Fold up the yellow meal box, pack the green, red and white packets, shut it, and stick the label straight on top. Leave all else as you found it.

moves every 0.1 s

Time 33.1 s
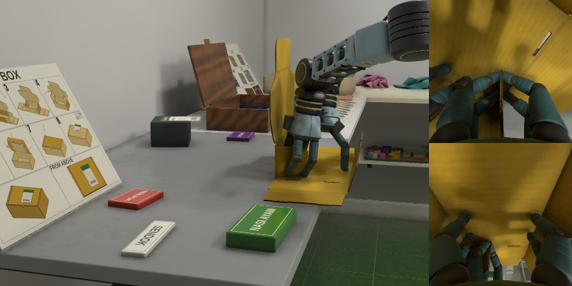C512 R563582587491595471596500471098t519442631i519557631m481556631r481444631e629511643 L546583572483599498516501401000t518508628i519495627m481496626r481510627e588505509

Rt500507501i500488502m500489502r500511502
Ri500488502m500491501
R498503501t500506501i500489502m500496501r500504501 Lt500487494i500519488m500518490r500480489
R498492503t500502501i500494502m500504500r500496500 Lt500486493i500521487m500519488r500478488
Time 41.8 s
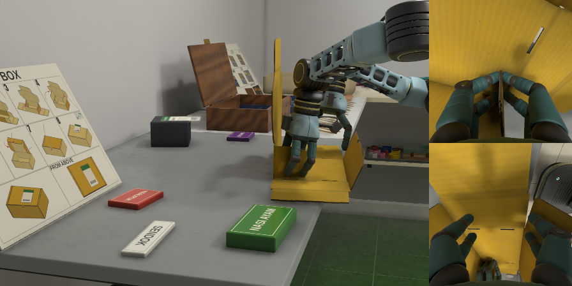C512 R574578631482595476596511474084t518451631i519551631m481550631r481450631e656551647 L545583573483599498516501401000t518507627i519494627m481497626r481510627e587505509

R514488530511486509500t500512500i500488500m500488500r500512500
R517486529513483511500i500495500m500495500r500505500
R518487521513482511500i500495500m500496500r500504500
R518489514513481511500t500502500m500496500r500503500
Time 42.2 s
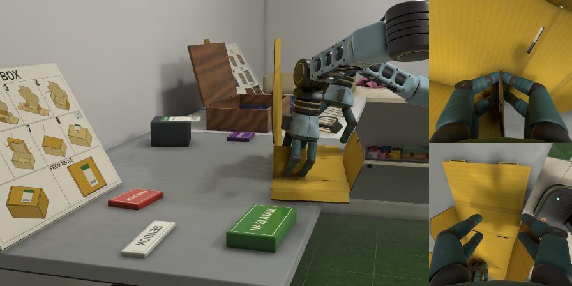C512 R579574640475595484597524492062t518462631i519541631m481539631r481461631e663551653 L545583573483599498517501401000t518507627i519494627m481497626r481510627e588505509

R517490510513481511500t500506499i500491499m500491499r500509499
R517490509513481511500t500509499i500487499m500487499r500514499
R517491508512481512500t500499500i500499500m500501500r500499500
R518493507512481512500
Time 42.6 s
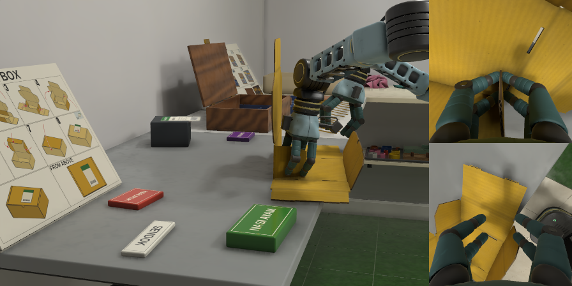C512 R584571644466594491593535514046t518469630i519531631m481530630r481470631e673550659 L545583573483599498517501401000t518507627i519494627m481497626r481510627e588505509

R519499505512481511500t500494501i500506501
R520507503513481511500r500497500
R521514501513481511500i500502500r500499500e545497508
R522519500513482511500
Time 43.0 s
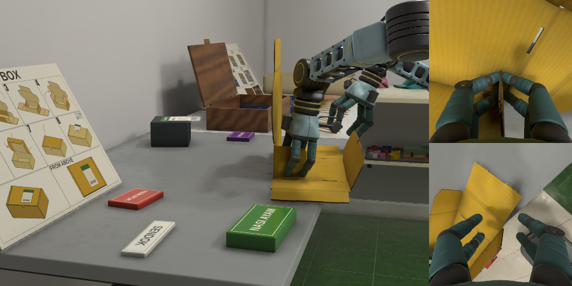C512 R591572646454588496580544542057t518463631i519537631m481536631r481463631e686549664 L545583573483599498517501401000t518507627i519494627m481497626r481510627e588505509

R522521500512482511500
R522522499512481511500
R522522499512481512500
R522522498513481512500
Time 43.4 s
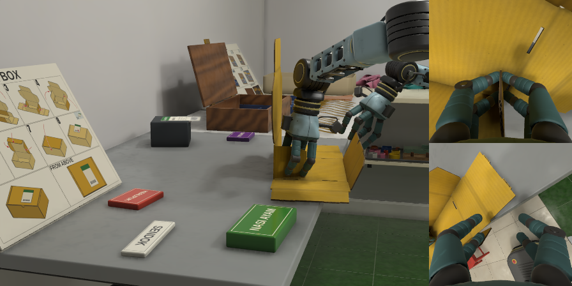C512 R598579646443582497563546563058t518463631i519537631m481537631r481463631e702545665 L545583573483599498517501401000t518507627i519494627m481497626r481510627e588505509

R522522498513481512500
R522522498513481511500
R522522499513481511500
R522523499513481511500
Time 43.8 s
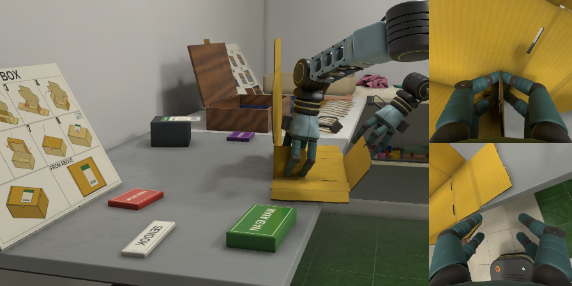C512 R605586646433574495541542581058t518463631i519537631m481537631r481463631e715538666 L545583573483599498517501401000t518507627i519494627m481497626r481510627e588505509

R519519499510485510500
R512512499506490506500
hold
hold
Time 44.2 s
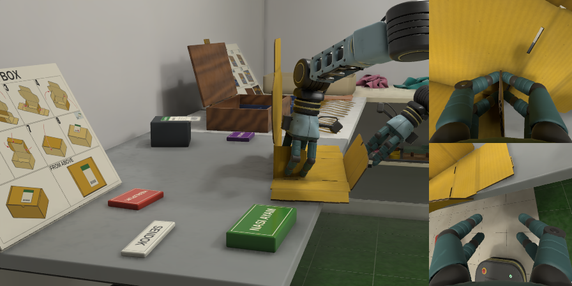C512 R610590646428569491525538589058t518463631i519537631m481537631r481463631e721533667 L546583573483599498517501401000t518507627i519494627m481497626r481510627e588505509

hold
hold
R501478507497506498500t500505500i500495500m500495500r500505500 Lt500488494i500520488m500517490r500479489
R500459514494512496500t500511500i500489500m500489500r500511500 Lt500490495i500517490m500514492r500482491
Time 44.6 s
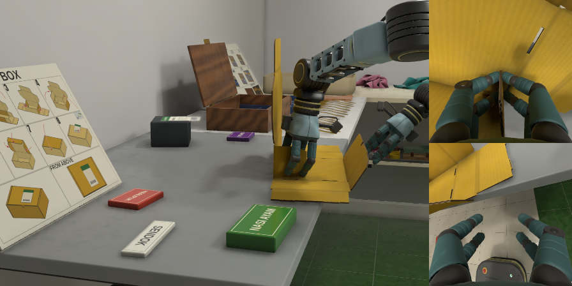C512 R610587647428569492528539588054t518465631i519535631m481535631r481465631e721532667 L546583573483599498517501401000t518507627i519494627m481497626r481510627e588505509

R493452518492516495500t500512500i500488500m500488500r500512500 Lt500491496i500515491m500512493r500484492
R481459517490519494500t500512500i500488500m500488500r500512500 Lt500492497i500514492m500511494r500485493
R468471516489520494500t500502500i500497500m500497500r500503500 Lt500493497i500513493m500510495r500487494
R459481516489521493500t500507498i500490498m500490498r500510498 Lt500494498i500512494m500510495
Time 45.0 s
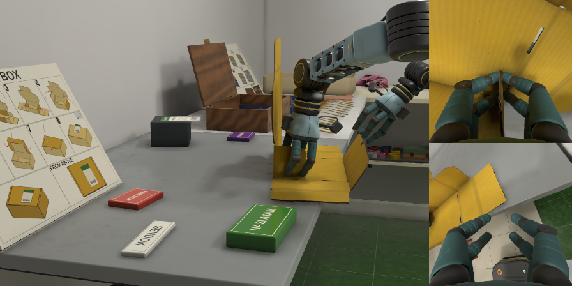C512 R605576652432573498546545577031t518477631i519524631m481524631r481476631e717531670 L546583573483599498517501401000t518507627i519494627m481496626r481510627e588506509

R455487515489521493500t500502499i500497499m500498499r500502499 Lm500509496r500488495
R453489514489521493500t500508498i500490497m500490497r500510497 Li500511495
R452490513489521493500t500501501i500499501m500500501r500501501 Lt500495498r500489495
R451490512489521493500t500502500i500495500m500496500r500505500 Lm500508496
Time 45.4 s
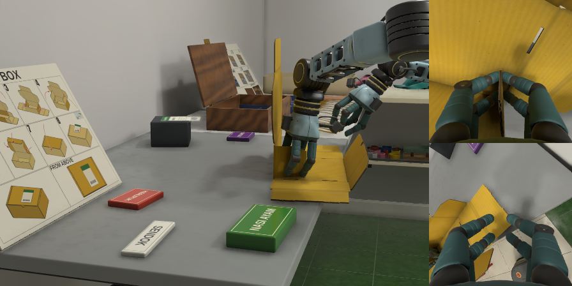C512 R588572659439579505568549554020t518482630i519518630m481518630r481482630e698539671 L546583573484599498517501401000t518507627i519494627m481496626r481510627e588505509

R451493509489521494500t500501501i500499502m500500502r500500502
R451496505489520494500t500503499i500496499m500496499r500504499
R451499501489520494500t500508497i500489496m500489496r500511496
R451502498489521493500t500501500i500497499m500497499r500503499
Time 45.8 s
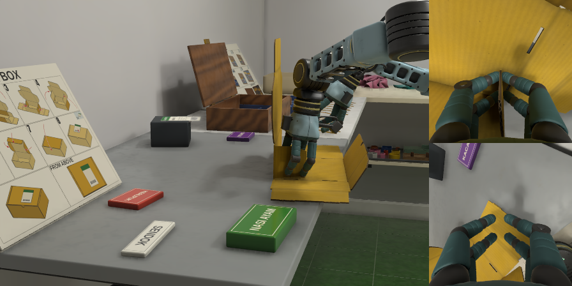C512 R572571661447585507582549530008t518487629i519511629m481512629r481488629e677545665 L546583573484599498516501401000t518507627i519494627m481496626r481510627e587505509

R452504496489521493500t500503499i500493498m500494498r500507498
R452505495489521493500t500496502i500506503m500506503r500494503
R452506495489521494500
R452508494490521494500i500507502e444479473
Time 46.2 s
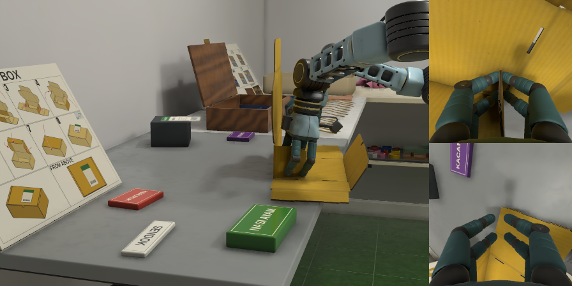C512 R557573660457590507590543503014t518484631i519514631m481515630r481485631e657543657 L546583573484599498516501401000t518507627i519494627m481496626r481510627e587505509

R450516492491519494500e445471473
R451523491492516495500e447465470
R465526493495511497500e463475475
R483524495
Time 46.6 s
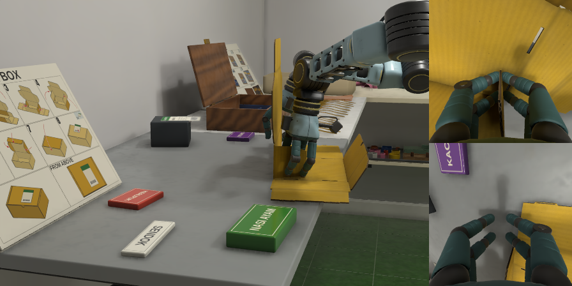C512 R543579658463593506592537485017t518483631i519517631m481516631r481484631e640533648 L546583573484599498516501401000t518507627i519494627m481496626r481510627e587505509

R502517496
R513511497
R519505496500502501500
R520503495500504500500
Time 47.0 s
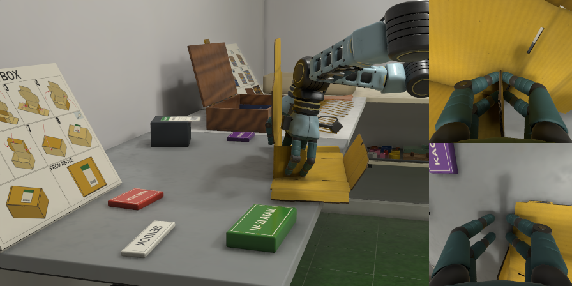C512 R546582657463592507591538483017t518483631i519517631m481516631r481484631e642536649 L546583573484599498516501401000t518507627i519494627m481496626r481510627e587505509

R521501495500505500500
R521502495500506500500
R521502495500506500500i500502501
R520502496500506499500m500503501
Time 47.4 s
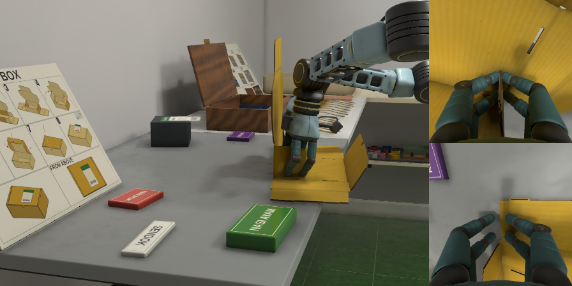C512 R553582655462592510589539477016t518483631i519515630m481515631r481484631e649541652 L546583573484599498516501401000t518507627i519494627m481496626r481510627e587505509

R514502497
R507500499t500494500i500509501m500510501r500493500
R501488500t500486500i500520501m500521500r500485500 L502511499
R497477501499501499500t500495500i500513501m500515501r500494500 L502512499
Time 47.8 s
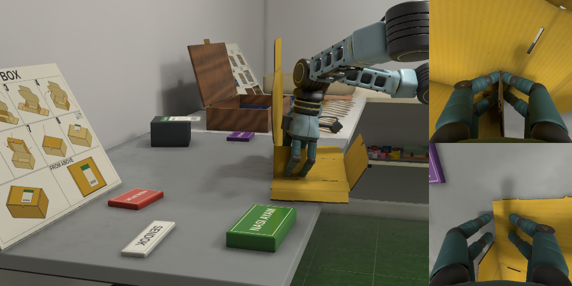C512 R556580655464592511589538474035t518475631i519526631m481526631r481475631e651542653 L546583573484599498516501401000t518507627i519494627m481496626r481510627e587505509

R499478501494500496500t500488500i500519499m500520499r500487499 L502514499
R503488501489498492500t500481500i500519499m500519499r500480499 L502516499
R506499501485497489500i500515500m500514500r500481500
R508504500483497488500i500509500
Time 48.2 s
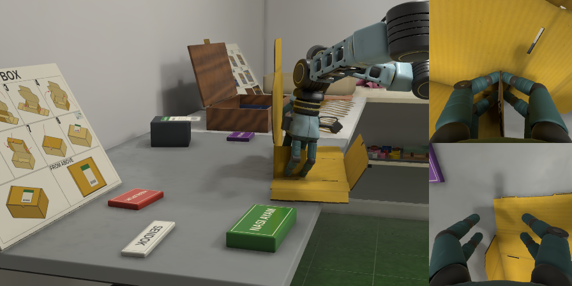C512 R557576655471596499592527472071t518457631i519544631m481544631r481458631e648538654 L546583573484599499516501401000t518507627i519494627m481496626r481510627e588506509

R507505498482497487500
R506505496482497487500
R503504488482497488500
R501504483483498489500
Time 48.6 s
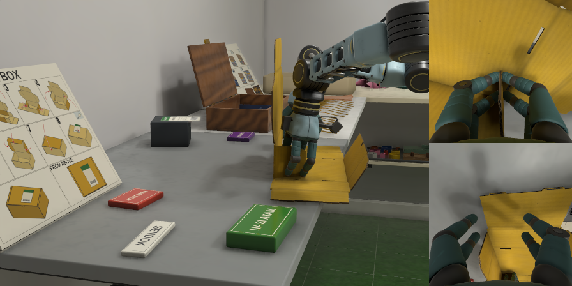C512 R559578654484597481595510471075t518455631i519546631m481546631r481455631e643533652 L546583573484599499516501401000t518507627i519494627m481496626r481510627e588506509

R499502484488499493500
R499501490493500496500
hold
hold
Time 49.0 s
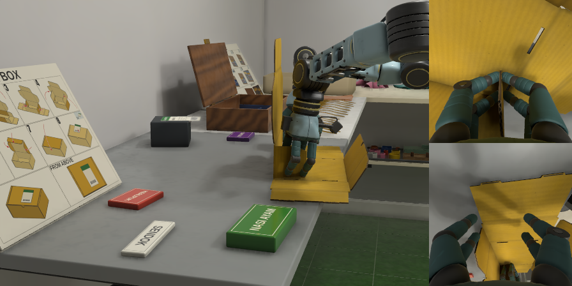C512 R560578649490595470596501471075t518455631i519546631m481546631r481455631e639530649 L546583573484599499516501401000t518507627i519494627m481496626r481510627e588506509

hold
hold
hold
R499501500
R498501501
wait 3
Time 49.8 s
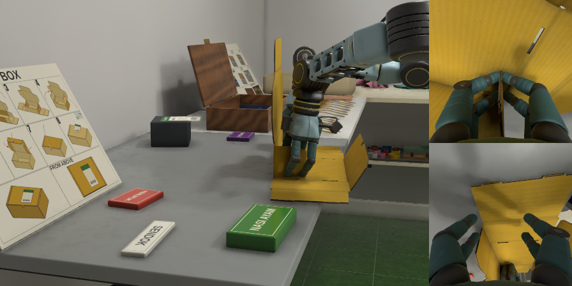C512 R559578650491595470596501471075t518455631i519546631m481546631r481455631e639530649 L546583573484599499516501401000t518507627i519494627m481496626r481510627e588506509

hold
R493501504501497503500t500503500i500497500m500497500r500503500
R487501508502494507500t500509500i500487500m500487500r500512500
R482501510503491510500t500503500i500495500m500496500r500504500
R481501508503491511500t500509499i500487499m500487499r500513499
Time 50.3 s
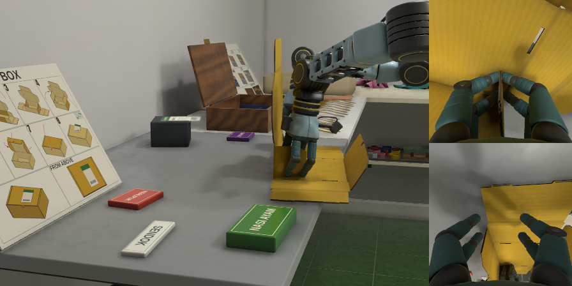C512 R556579652487595471597507477062t518461631i519538631m481539631r481461632e637528648 L546583573484599499516501401000t518507627i519494627m481496626r481510627e588506509

R482500490503494508500t500499500i500502500m500502500r500498500
R487500471t500495500i500507500m500506500r500494500
R503500464502499501500i500509500e511525496
R521500467502500499500t500496500i500505500m500505500r500495500e524535504
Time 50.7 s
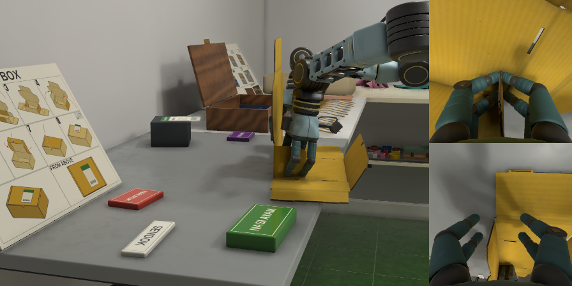C512 R552578646482594473597514482068t518457631i519542631m481541631r481459631e637530647 L546583573484599499516501401000t518507627i519494627m481496626r481510627e588506509

R533501471503500499500t500493500i500508500m500508500r500492500
R536501473504500500500m500507500
R527501479r500494500
Rt500498500r500498500
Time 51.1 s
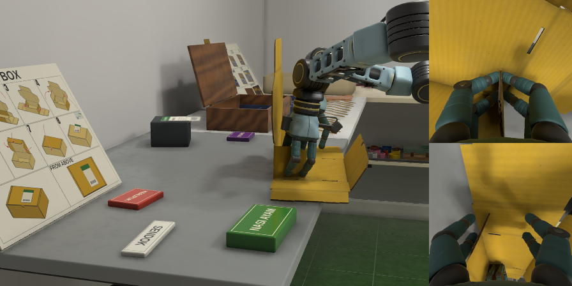C512 R561578638481595477597515482080t518452631i519548631m481548631r481450631e647541650 L546583573484599498516501401000t518507627i519494627m481496626r481510627e588506509

R506501495500500499500
Rr500501500
Rr500502500
Rr500503500
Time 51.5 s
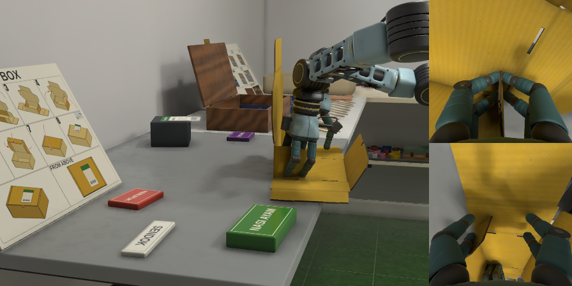C512 R564578636481596477597515482083t518450631i519549631m481549631r481447631e649542650 L546583573484599499516501401000t518507627i519494627m481496626r481510627e588506509

R500501487501500500500t500497500i500503500m500503500r500501500 Lt501493498i500513494m500511494r500486494
R501501466503500502500 Li500514493m500512494
R498501448505500504500t500497500i500504500m500504500r500499500 Lr500485494
R490500439505500505500e491509475 Lt500492498
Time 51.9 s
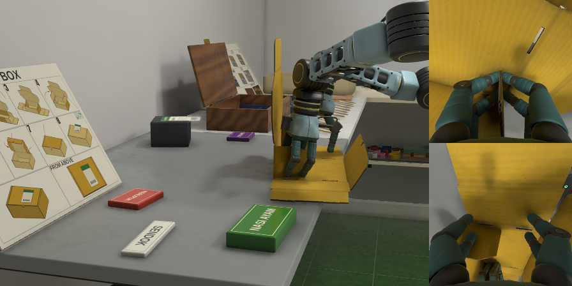C512 R564578626479596481597518482089t518447631i519552631m481552631r481447631e649544648 L546583573484599498516501401000t518507627i519494627m481496626r481510627e588506509

R482500448504500504500e485503473
R478500466
R481501484
R487500495r500498500
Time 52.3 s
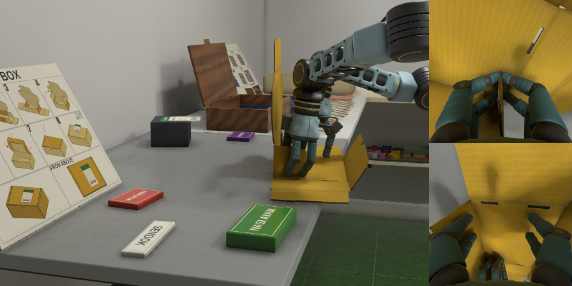C512 R558578615476596484596521483090t518447631i519553631m481553631r481450631e644544640 L546583573484599498516501401000t518507627i519493627m481496626r481510627e588506509

R500501508499500500500t500502500i500498500m500498500r500502500
R514501525498500498500t500507501i500490501m500491501r500507501
R522501543496499497500t500513501i500480501m500481501r500517500
R523501558494499498500t500520500i500470499m500471499r500528498
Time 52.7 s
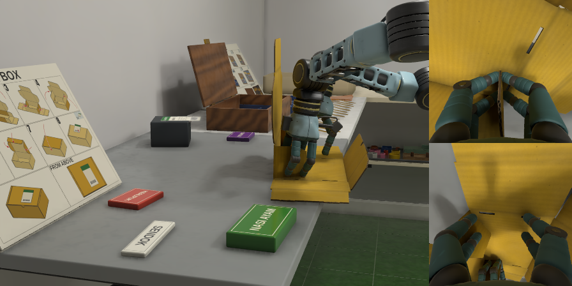C512 R562578623478596481597519483068t518457632i519541632m481542633r481461632e646544644 L546583573484599499516501401000t518507627i519493627m481496626r481510627e588506509

R514499563496499501500t500515499i500479498m500478498r500521497
R502496560501500504500t500520496i500475493m500474493r500525493
R492492554507501506500t500502499i500503499m500502499r500495500e505492515
R484491547511503508500i500508501m500508501
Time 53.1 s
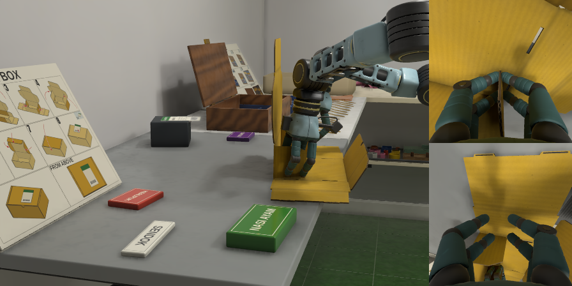C512 R564577640475595480596522483029t518475630i519519629m481519629r481482628e651543653 L546583573484599498516501401000t518507627i519493627m481496626r481510627e588506509

R477491540513504508500
R470492533514504509500t500498501
R464494526515504509500
R460496521514504509500
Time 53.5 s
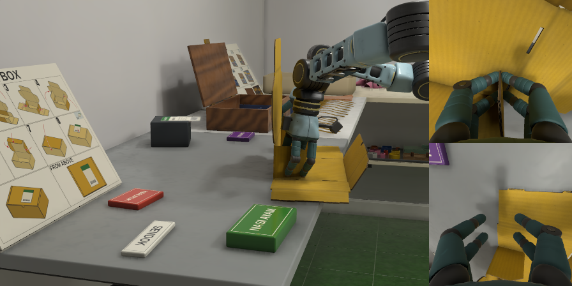C512 R553574654464593497592535483046t518469631i519531631m481531631r481469631e648539653 L546583573484599498516501401000t518507627i519493627m481496626r481510627e588506509

R458502516512504508500
R456511511509503506500
R463518507506502504500 L502514500
R477522503e483488486 L502511500
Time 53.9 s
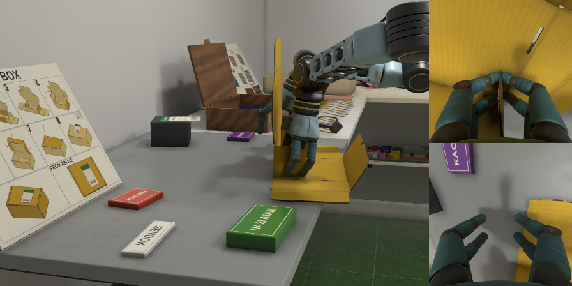C512 R540578658459591506590541484046t518469631i519531631m481531631r481469631e639533648 L546583573484599498516501401000t518507627i519493627m481496626r481510627e588506509

R490519500e493496494 L502508499
R497513500 L502505500
R503506499 L502504500
R511504498
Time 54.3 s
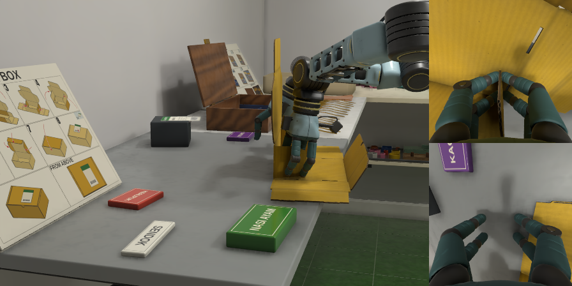C512 R539581658458591507589543484044t518469631i519529631m481529631r481469631e638532647 L546583573484599498516501401000t518507627i519493627m481496627r481510628e587505509

R517503496500501500500
R521503496500503500500i500503501
R522503496500505500500i500504501m500504501
R522503495500506500500i500505501m500505501
